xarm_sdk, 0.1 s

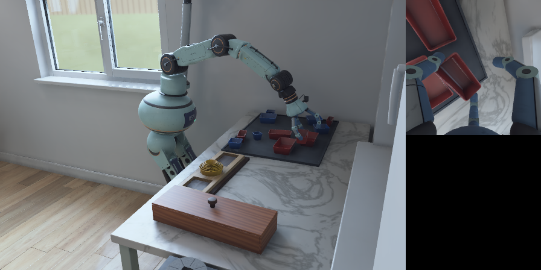R 745 -191 117, 49 6 -87, 55 -80 25, 100, tips 0 -64 146, 41 24 146, -54 33 146. Base. Camera 994 -1750 700, -41 84 -36, 90 43 -4
arm.set_servo_cartesian([745.0, -190.9, 117.4, 164.0, -25.1, 41.3])
arm.set_gripper_position(599)
arm.move_thumb(0.0, -63.8, 146.1)
arm.move_index(40.9, 23.7, 146.3)
arm.move_middle(-53.9, 32.9, 146.2)
base.move(0.0, 0.0, 0.0)

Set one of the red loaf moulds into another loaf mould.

arm.set_servo_cartesian([717.1, -162.8, 118.5, 164.4, -25.1, 56.7])
arm.set_gripper_position(522)
arm.move_thumb(0.0, -59.7, 146.6)
arm.move_index(44.3, 25.6, 146.8)
arm.move_middle(-49.6, 26.2, 146.4)
